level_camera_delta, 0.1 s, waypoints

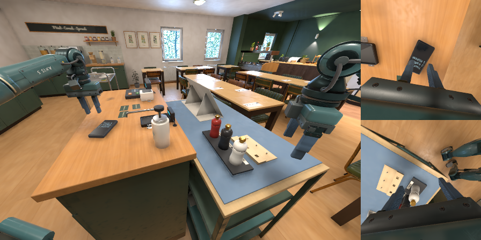R 316 226 259, 1 100 0, -46 0 -89, 88. L -386 236 481, 1 100 1, -98 1 -20, 34. Base. Camera 1309, 0 51 86, 100 0 0

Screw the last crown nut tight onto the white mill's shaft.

done
